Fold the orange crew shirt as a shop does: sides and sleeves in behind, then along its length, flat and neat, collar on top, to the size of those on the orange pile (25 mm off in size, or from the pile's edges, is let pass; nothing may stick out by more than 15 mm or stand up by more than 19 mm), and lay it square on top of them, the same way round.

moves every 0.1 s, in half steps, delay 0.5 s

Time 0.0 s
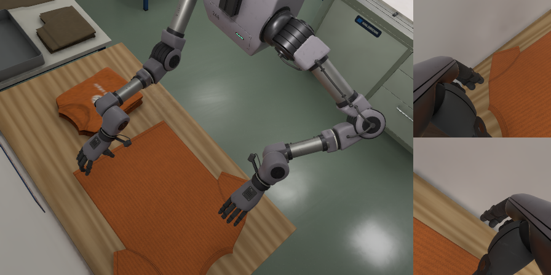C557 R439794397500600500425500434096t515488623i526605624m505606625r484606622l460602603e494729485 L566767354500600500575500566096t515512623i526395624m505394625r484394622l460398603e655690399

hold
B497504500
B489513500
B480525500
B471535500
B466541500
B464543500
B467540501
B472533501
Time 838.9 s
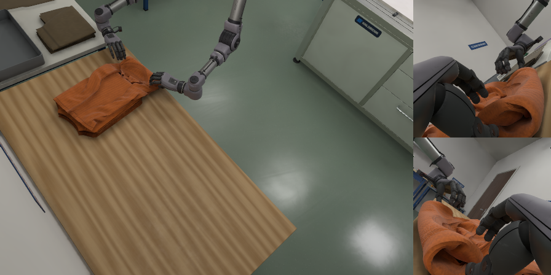C557 R433829575537569438535428440042t515518624i523576625m505575626r487576622l466576609e455776668 L483828539432569523566572477042t515481624i523425625m505425625r487424622l466424609e570778579

R510502490 L490500506502500502500
L494498504
hold
hold
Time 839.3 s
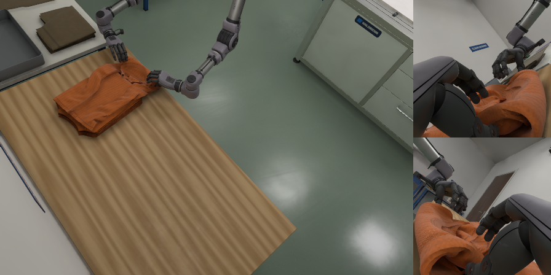C557 R436829572538568437534426442042t515518624i523576625m505575626r487576622l466576609e456776665 L479829541430567524564574478042t515481624i523425625m505425625r487424622l466424609e567778580

hold
Rt500502500i500498500m500498500r500498500l500498500 Lt500498500i500502500m500502500r500502500l500501500
R498500502t500505500i500495500m500495500r500495500l501495500 L502502498t500495500i500505500m500505500r500505500l501505500
R496502504m500495500r500495500 L504502498m500505500r500505500
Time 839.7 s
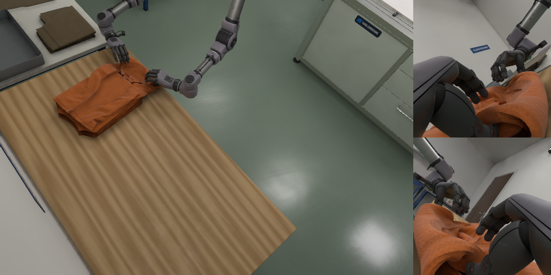C557 R438829571538567436534426442042t515518624i523576625m505575626r487576622l466576609e457776664 L477828542429567524563575478042t515481624i523425625m505425625r487424622l466424609e566778580

R496502504t500505500i500495500m500495500r500495500l501495500 L504502498t500496500i500505500m500505500r500505500l501505500
R496500504t500504500i500495500m500495500r500495500l501495500 L504502498t500496500i500505500m500505500r500505500l501505500
R496500504t500504500i500495500m500495500r500495500l501495500 L504502498t500496500i500505500m500505500r500505500l501505500
R496502504t500504500i500495500m500494500r500494500l501495500 L504502498t500496500i499505500m500505500r500506500l501505500
R496502506t500505500i500495500m500494500r500494500l501495500 L504502498t500496500i499505500m500505500r500506500l501505500
R496502506t500505500i500495500m500494500r500494500l501495500 L504500498t500495500i499505500m500505500r500506500l501505500
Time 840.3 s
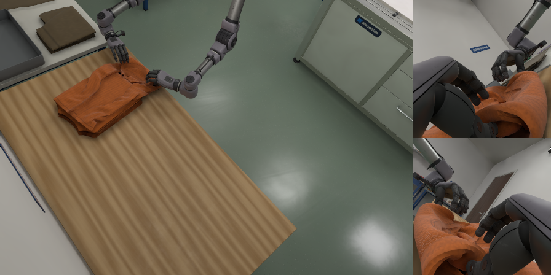C557 R437829571538567436534426442034t515522624i523571625m505570626r487571622l467572609e456776664 L478829542430567524563575478033t515477624i523429625m505429625r487429622l467428609e567778580

R496502504t500505500i499495500m500494500r501494500l501495500 L504500498t500495500i499506500m500506500r501506500l501505500
R496502504t500505500i499495500m500494500r501494500l501495500 L504502498t500495500i499506500m500506500r501506500l501505500
R496502504t500505500i499494500m500494500r501494500l501495500 L504502496t500495500i499506500m500506500r501506500l501505500
R496500504t500505500i499494500m500494500r501494500l501495500 Lt500495500i499506500m500506500r501506500l501506500
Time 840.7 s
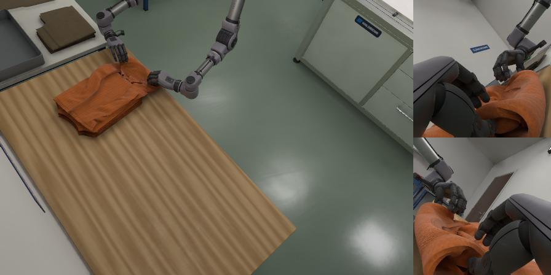C557 R436829572538567436534426442024t515526624i522566625m505565626r488566622l468566609e456776664 L479829542430567524563575478024t515474624i522434625m505435626r488434622l468434609e567778580

R496500502t500505500i499494500m500494500r501494500l501495500 L504502498t500495500i499506500m500506500r501506500l501506500
R498500502t500506500i499494500m500494500r501494500l501494500 Lt500495499i499507499m500506499r501506500l501506500
R498500502t500506500i499493499m500494499r501494499l501494500 L502502498t500494499i499507498m500506499r501506499l501506500
Rt500507499i499493498l501494500 Lt500494499m500506499l501505500
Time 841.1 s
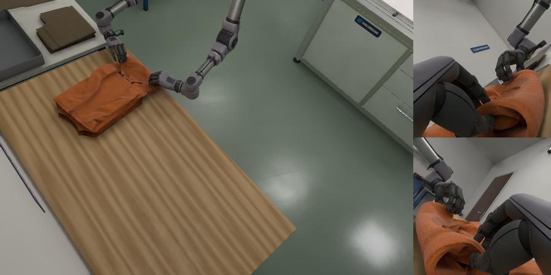C557 R435830573538567436534426442010t515533625i521559626m505556626r488557622l469559609e455775665 L479829541429567524563575478010t515467625i521442626m505442626r488443622l469441609e568777579

Rt500510498m500495498 L502500500t501486496i499508497m500504498
Rt502521493i499488496m500492496 Lt502475491i499514495m500506496
Rt503531487i499483493m500489494 Lt504467485i498518492m500509494
Rt504533484i498480491m500487493
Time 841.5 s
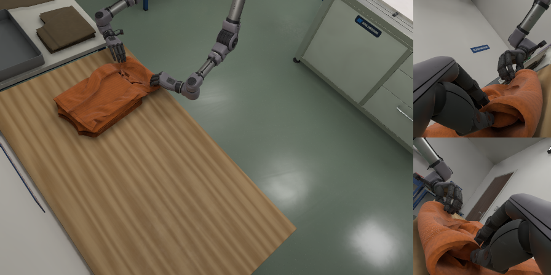C557 R435830574538567436534426442001t515536625i521554627m505551627r489550622l471553610e454775665 L480830541429567524563575478002t515465625i521448626m505448626r489450622l471448610e568777579

hold
hold
R500492502496500502500t504533485 L502492500496500502500
R502482504492500506500 L502482500492500506500
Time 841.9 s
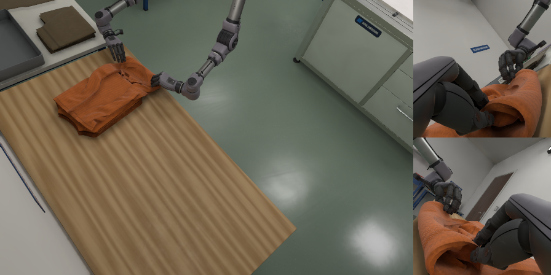C557 R435830574538567436534426442000t515537626i521553626m505551627r489547621l472548610e454775665 L480830541430567524563575478000t515464625i521449626m505449626r489453621l472452610e568777579

R502476508490500508500 L504474502490500508500
R504472508488500508500 L506470504488500510500
R502468506488500510500 L506468504488500510500
R502468506488500510500 L506468504488500510500
R502468508486500510500 L506468502488500510500
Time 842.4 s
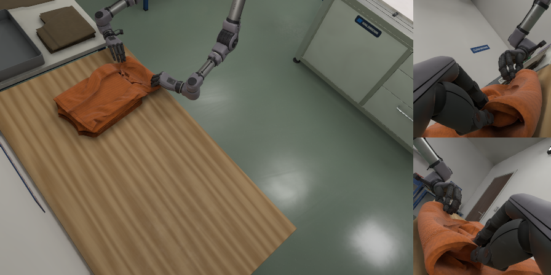C557 R434828574537566435535425444000t515537625i521552626m505551627r489547621l472548610e455776667 L480829540429566523562575477000t515464625i521448626m505449626r489453621l472452610e569778580

R502470506486500510500 L506470502488500510500
R502474506490500508500 L506474500490500510500
R500478504492500506500 L504478502492500508500
R500488502 L502486502
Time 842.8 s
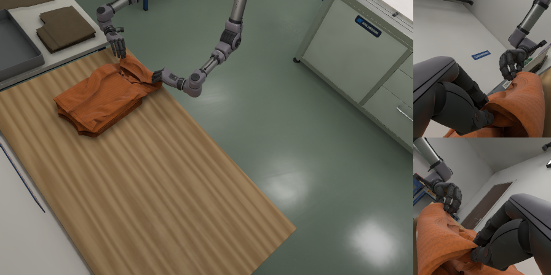C557 R435822575533563429541423450000t515537625i521552626m505551627r489547621l472548610e458778673 L482822541424563517557577470000t515463625i521448626m505449626r489453621l472452610e574779583

L500496500
R500500500498500500500
hold
hold
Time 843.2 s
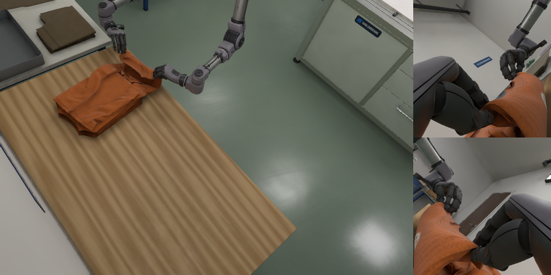C557 R435816576528559424546422457000t515537625i521552626m505551627r489547621l472548610e459779678 L483816541420559512551578464000t515463625i521448626m505449626r489453621l472452610e578780584

R500500500
R500498500 L500498500498500502500
R500484500494500504500 L500486500494500506500
R500472500490500510500 L502472498490500508500
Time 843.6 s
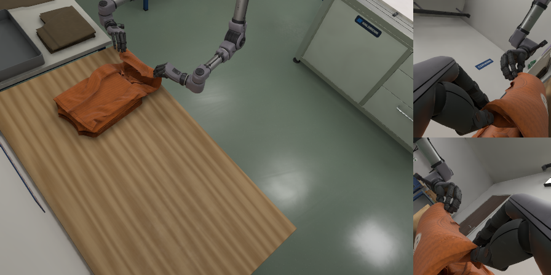C557 R435815576528558423547422458000t515537625i521552626m505551627r489547621l472548610e459779678 L483814541419558511551578463000t515463625i521448626m505449626r489453621l472452610e579780584

R498466500488500512500 L502466498486500510500
R498464498486500510500 L500466500486500510500
R500466500486500510500 L500466500486500512500
R500466500486500510500 L500464498486500512500
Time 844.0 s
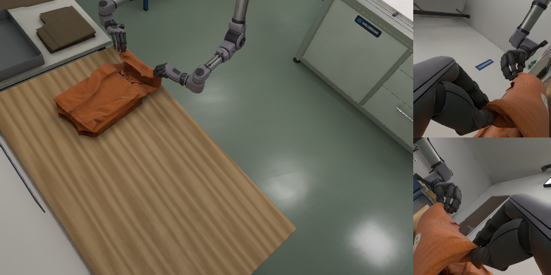C557 R435813576527557422548422460000t515537625i521552626m505551627r489547621l472548610e459779678 L483813541418556510549578461000t515463625i521448626m505449626r489453621l472452610e579780585

R500466500486500510500 L500464498486500510500
R498466500486500512500 L500466498488500510500
R498464500484500512500 L500466500486500512500
R498466500486500510500 L502466500486500512500
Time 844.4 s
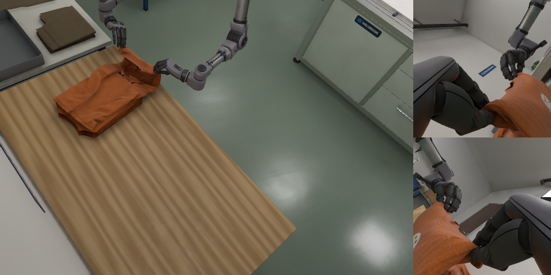C557 R435806576522551417554423467000t515537625i521552626m505551627r489547621l472548610e459779681 L483805541414551505543577453000t515463625i521448626m505449626r489453621l472452610e582780585

R498468500486500510500 L500466498486500512500
R498468498486500510500 L500468498488500510500
R496472496490500508500 L496470496490500508500
R494476494494500504500 L494478492494500506500
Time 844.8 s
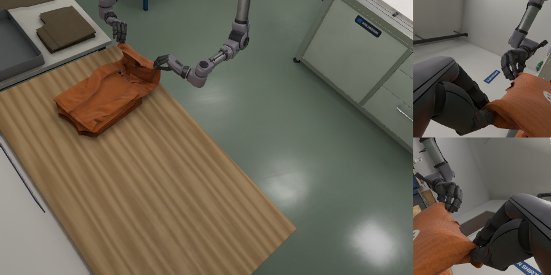C557 R435799576519545412560424474000t515537625i521552626m505551627r489547621l472548610e458779683 L482798540411545500538576446000t515463625i521448626m505449626r489453621l472452610e584780585

R492476490494500504500 L492476488496500506500
R492472488494500506500 L492472488494500504500
R490468486494500506500 L492468488492500504500
R488468486492500506500 L490466486494500506500
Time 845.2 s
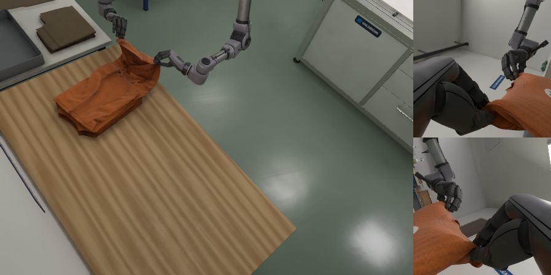C557 R434791575515537408566427482000t515537625i521552626m505551627r489547621l472548610e457778685 L482790540407537496531572438000t515463625i521448626m505449626r489453621l472452610e586779584

R488466486492500506500 L490466484494500506500
R488464486492500506500 L490466486492500506500
R488464486492500506500 L488464486492500506500
R488466488494500506500 L488466486492500506500
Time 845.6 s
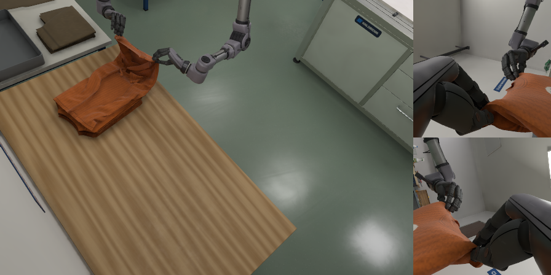C557 R432784573514533407569429485000t515537625i521552626m505551627r489547621l472548610e455777683 L480784537406533494529570435000t515463625i521448626m505449626r489453621l472452610e585778581

R490468488494500504500 L490468486494500506500
R492472488494500504500 L492472488494500506500t503469486
R492476490494500504500 L494476490494500506500
R492480492494500504500 L494480492496500504500
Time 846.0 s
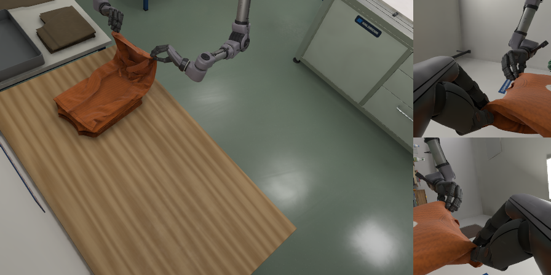C557 R429777570512528405572432489000t515537625i521552626m505551627r489547621l472548610e452776680 L478776534404529493526568432000t515463625i521448626m505449626r489453621l472452610e582777578

R496490496 L496488496
hold
hold
hold
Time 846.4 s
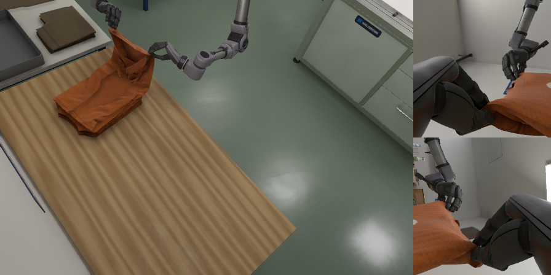C557 R427770567512524404575434492000t515537625i521552626m505551627r489547621l472548610e450775678 L476770531403524492522566428000t515463625i521448626m505449626r489453621l472452610e580776575

hold
hold
hold
R494490494 L496492494498500500500
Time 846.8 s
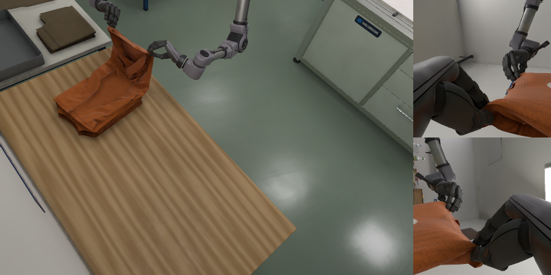C557 R427769567511523403575435493000t515537625i521552626m505551627r489547621l472548610e449775677 L475768531403523491522566428000t515463625i521448626m505449626r489453621l472452610e580776574

R490482488 L492482486
R486474484 L486474480
R484472482498500502500 L486472480498500502500
R484470480 L484470480
R482468478498500502500 L484466478
R482468478 L484468478498498502500
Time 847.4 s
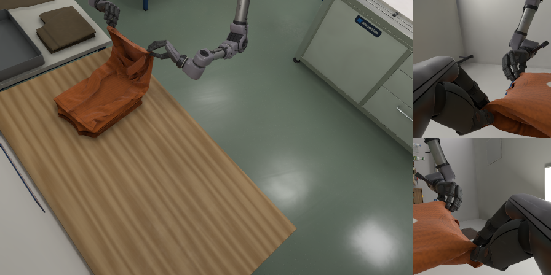C557 R426767565511523403575435493000t515537625i521552626m505551627r489547621l472548610e449774676 L474767529403523491522565427000t515463625i521448626m505449626r489453621l472452610e579775573

R484470480498500502500 L486470480
R488476484 L488476484
R490480488 L490478486498500500500
R492488494 L494488492
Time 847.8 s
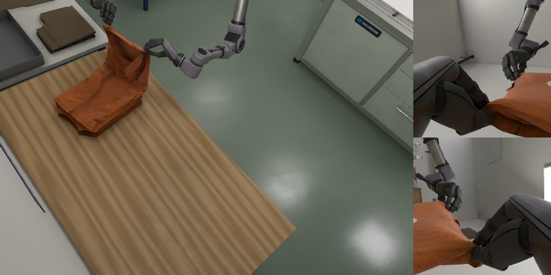C557 R422760561511522403576435494000t515537625i521552626m505551627r489547621l472548610e445772671 L471760525403522491521565427000t515463625i521448626m505449626r489453621l472452610e574773569

R496496498
R500500500
hold
hold
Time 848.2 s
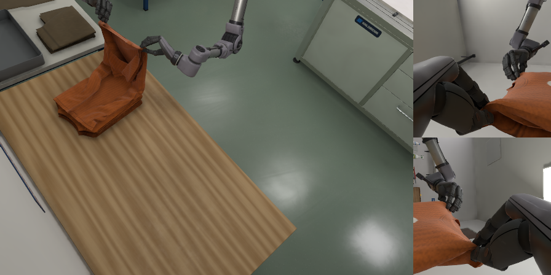C557 R419755558511521403577436495000t515537625i521552626m505551627r489547621l472548610e443770667 L468755521403521491521564426000t515463625i521448626m505449626r489453621l472452610e571771566

hold
hold
hold
hold
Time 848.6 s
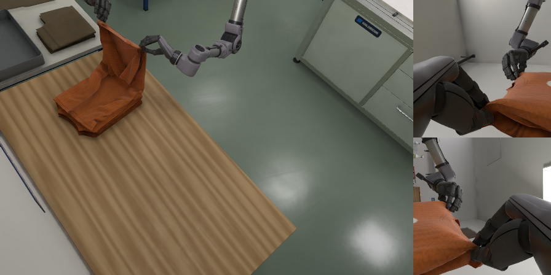C557 R419754557511521403577436495000t515537625i521552626m505551627r489547621l472548610e443769666 L468754521403521490521564426000t515463625i521448626m505449626r489453621l472452610e570770565

hold
hold
hold
hold
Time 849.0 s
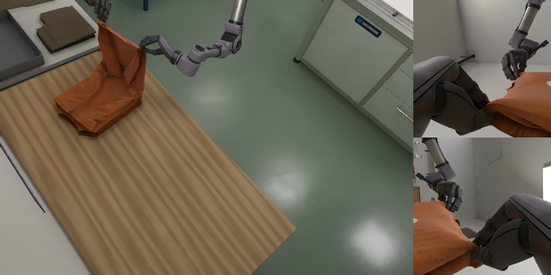C557 R419754557511521403577436495000t515537625i521552626m505551627r489547621l472548610e443769666 L468754521403521490521564426000t515463625i521448626m505449626r489453621l472452610e570770565

hold
hold
hold
hold
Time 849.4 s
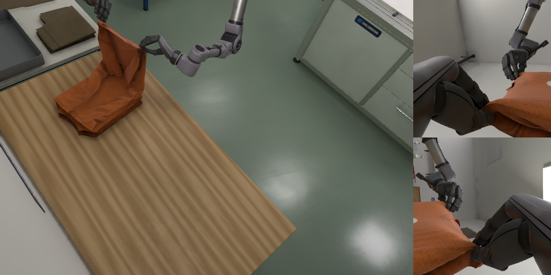C557 R419754557511521403577436495000t515537625i521552626m505551627r489547621l472548610e443769666 L468754521403521490521564426000t515463625i521448626m505449626r489453621l472452610e570770565

hold
R512504516498500502500 L512504514498500502500
R524510530496500504500 L524510528496500504500
R530514540496500504500 L530514536496500504500
R530512538494500502500 L528512536496500504500
R528510534494500502500 L526510532496500504500
R528510534496500504500 L526510532496500504500
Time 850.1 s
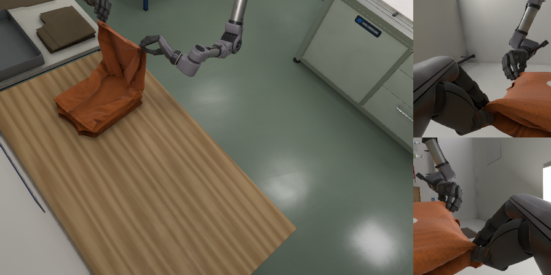C557 R420754558511521403577436495000t515537625i521552626m505551627r489547621l472548610e443769667 L468754522403521490521563425000t515463625i521448626m505449626r489453621l472452610e571771566

R528510536496500504500 L528512534496502504500
R528510536496498504500 L528512534496502504500
R528512536496498504500 L528512534496500504500
R528512534496500502500 L526512532496500502500
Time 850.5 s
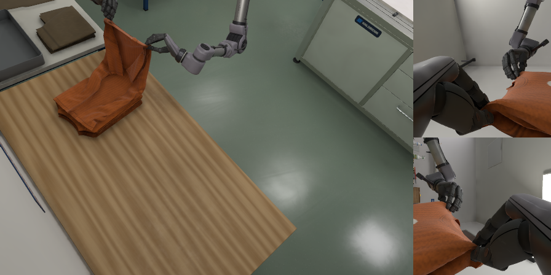C557 R425757565510518402578438497000t515537625i521552626m505551627r489547621l472548610e446772675 L474756528402518489519562424000t515463625i521448626m505449626r489453621l472452610e578773570

R522514528496500502500 L520514526498500502500
R516516520 L516516520498500502500
R514518520498500502500 L514518518498500502500
R518522524496500502500 L518522522498500502500
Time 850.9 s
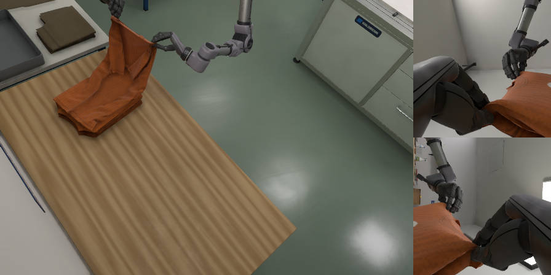C557 R433759574510515402580441499000t515537625i521552626m505551627r489547621l472548610e449775687 L481759537402514489517559421000t515463625i521448626m505449626r489453621l472452610e589775576

R522528528 L520526526498502502500
R524528528498498502500 L522528526496502502500
R524528528496498504500 L522528526496500502500
R522528528 L522528526498500502500
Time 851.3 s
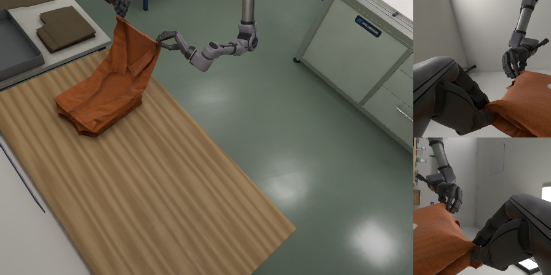C557 R437763579509513401581442500000t515537625i521552626m505551627r489547621l472548610e452775694 L485762542401513489517558420000t515463625i521448626m505449626r489453621l472452610e595776580

R522528530498500502500 L520528526498500502500
R520524526498500502500 L518524524498500502500
R516520522498500502500 L516520520498500502500
R514516516 L514516516498500502500
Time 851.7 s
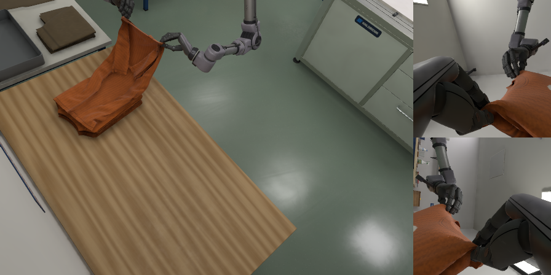C557 R442768585510511401582443502000t515537625i521552626m505551627r489547621l472548610e456775701 L489768547401511489516556419000t515463625i521448626m505449626r489453621l472452610e600776584

R508510510 L508510508
hold
L500500500
hold
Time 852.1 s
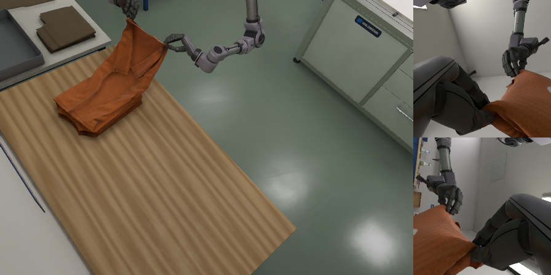C557 R446773590509509401583444503000t515537625i521552626m505551627r489547621l472548610e458775706 L493773552401509488515556418000t515463625i521448626m505449626r489453621l472452610e604776588

hold
hold
hold
R504504504498500500500 L504504504
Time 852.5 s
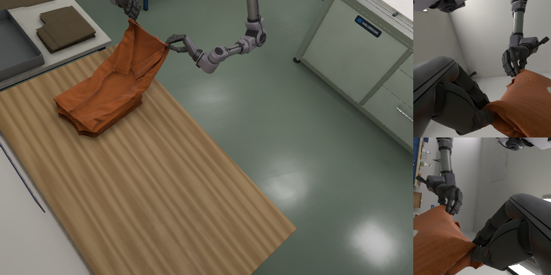C557 R447775592509509401583445503000t515537625i521552626m505551627r489547621l472548610e460775708 L494775554401509488515555418000t515463625i521448626m505449626r489453621l472452610e606776589

R508510510498500502500 L508510510498500502500
R512516516498500502500 L514516516
R514518520498500502500 L514518518498500502500
R516518520498500502500 L516518518496500502500
R516520520498500502500 L516520520
R516520520496500502500 L516520520498502502500
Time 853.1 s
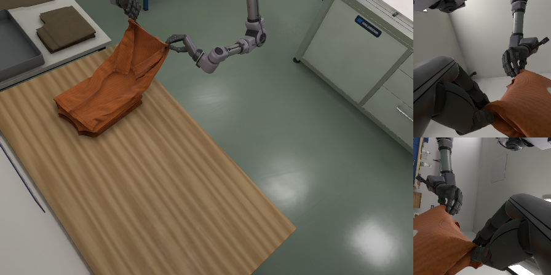C557 R448776592509508401583445503000t515537625i521552626m505551627r489547621l472548610e460775709 L495775554401508488514555418000t515463625i521448626m505449626r489453621l472452610e606776590

R516520522 L516520520498502502500
R514518520498500502500 L516518518496500502500
R514518518498498504500 L516518518
R514516516 L514516516498500502500
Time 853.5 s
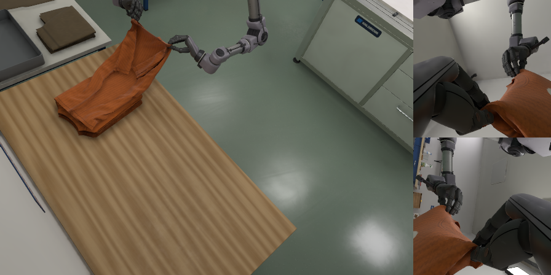C557 R451779596509507401584446504000t515537625i521552626m505551627r489547621l472548610e463775712 L498779558401506488514553417000t515463625i521448626m505449626r489453621l472452610e609775594

R510512512498500502500 L510512512
L504506508
R502502502 L502502502
hold
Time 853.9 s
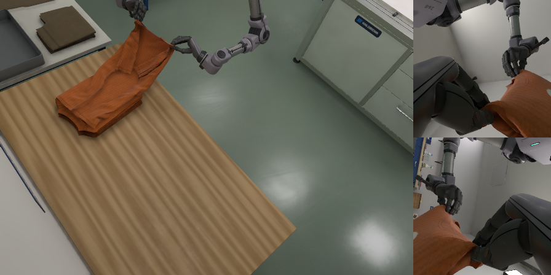C557 R454784601509505400585448505000t515537625i521552626m505551627r489547621l472548610e465774715 L501783563401505488512552415000t515463625i521448626m505449626r489453621l472452610e612775597

hold
hold
hold
R490490490502500498500 L492488490
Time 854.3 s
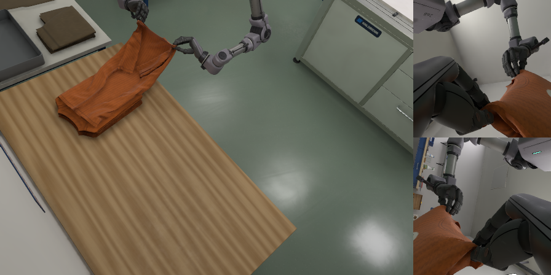C557 R456786603509504400586449506000t515537625i521552626m505551627r489547621l472548610e467774717 L503786565401504488512551415000t515463625i521448626m505449626r489453621l472452610e613775598

R482478478 L482478478502500498500
R478474472502500498500 L478474472
R478474474502500498500 L480476474502500498500
R480476476504500498500 L482476476504500498500
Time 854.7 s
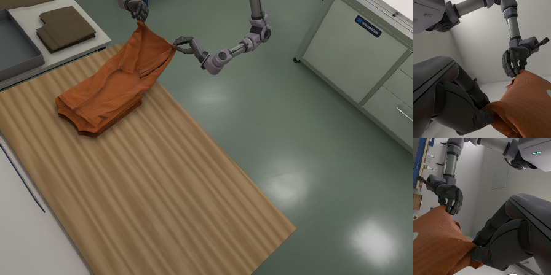C557 R456786603509504400586449506000t515537625i521552626m505551627r489547621l472548610e467774717 L503786565401504488512551415000t515463625i521448626m505449626r489453621l472452610e613775598

R480476476504500498500 L480476474504500498500
R480476476502500496500 L480476474502500498500
R478476474502500498500 L480474474502498498500
R480476474502500498500 L480476474502498498500
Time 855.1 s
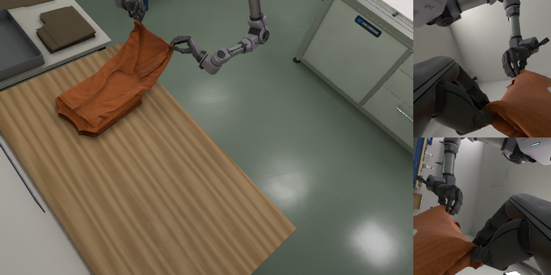C557 R452781598509505401585447505000t515537625i521552626m505551627r489547621l472548610e463775713 L499781560401505489512552416000t515463625i521448626m505449626r489453621l472452610e610775594

R480474474502502498500 L480474474504500498500
R476472472504502496500 L476472470504500496500
R474472468506500496500 L474472468504500496500
R472472468506500496500 L474470466506500496500
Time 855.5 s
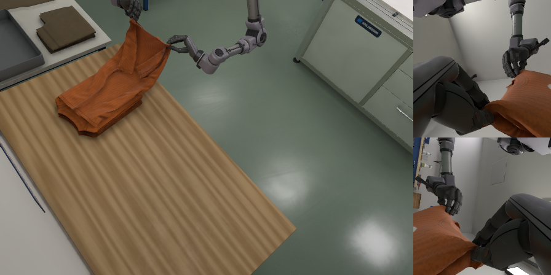C557 R447776592510508401584446504000t515537625i521552626m505551627r489547621l472548610e460775708 L495775554401507489514554417000t515463625i521448626m505449626r489453621l472452610e605776590

R472470468504500496500 L476470466506498496500
R474470468504500496500 L474470466506498496500
R474472466506500496500 L474472468504500496500
R474470466506500496500 L474470468504500496500
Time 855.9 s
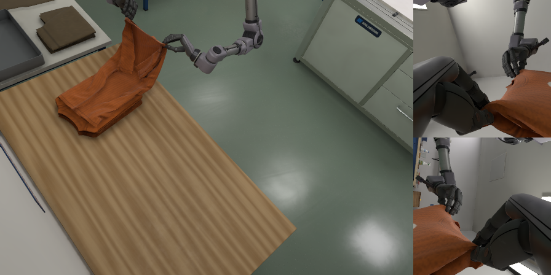C557 R443771587509510401583444502000t515537625i521552626m505551627r489547621l472548610e457775703 L490770549401510489515556418000t515463625i521448626m505449626r489453621l472452610e602776586

R474472468504502496500 L474472468506500496500
R474480472504502496500 L476478470506500496500
R478486474504500496500 L480488472
R478488470504500498500 L478490470504498496500
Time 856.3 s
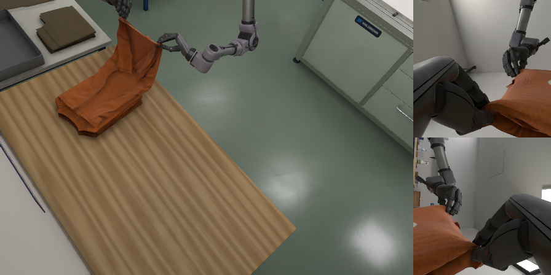C557 R437764579510514402581441500000t515537625i521552626m505551627r489547621l472548610e452775693 L484763540402514489517559421000t515463625i521448626m505449626r489453621l472452610e593776579

R474488466504500498500 L474488466504498496500
R468488462506500496500 L470486462504500496500
R468486462506502496500 L468486460506500496500
R470486464506502496500 L470486462506500496500
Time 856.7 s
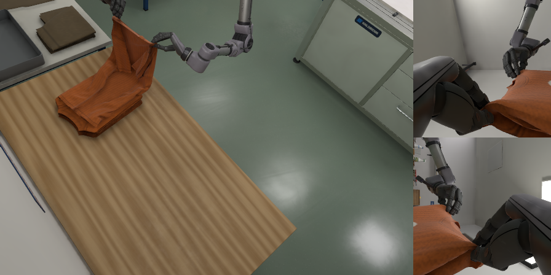C557 R431759572511517402579438498000t515537625i521552626m505551627r489547621l472548610e449774685 L478759534402517490518561423000t515463625i521448626m505449626r489453621l472452610e585775574

R472488466504500496500 L474486466504500496500
R474490468504500496500 L476488468504498496500
R478490474 L480490474
L490496486502500498500
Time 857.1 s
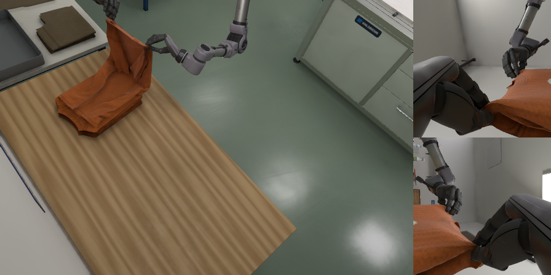C557 R425757564511520403577437495000t515537625i521552626m505551627r489547621l472548610e446772675 L472756526402520491520564425000t515463625i521448626m505449626r489453621l472452610e576773569

R496500498502500500500 L498500496
R500502500
L500500500
R500498500
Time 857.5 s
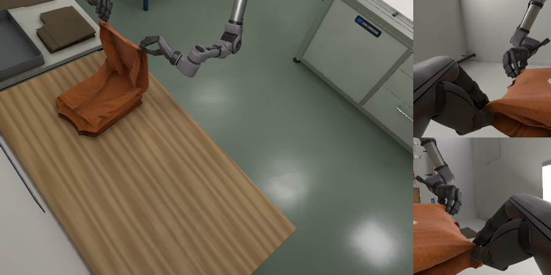C557 R419754557512523403575435494000t515537625i521552626m505551627r489547621l472548610e443769666 L466754519403523491522565427000t515463625i521448626m505449626r489453621l472452610e569770564

hold
hold
hold
R498498500
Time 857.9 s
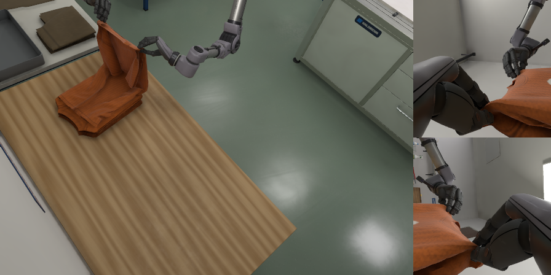C557 R419754557512523404575435493000t515537625i521552626m505551627r489547621l472548610e443769665 L466754519403523492522566428000t515463625i521448626m505449626r489453621l472452610e568769564

hold
hold
hold
hold
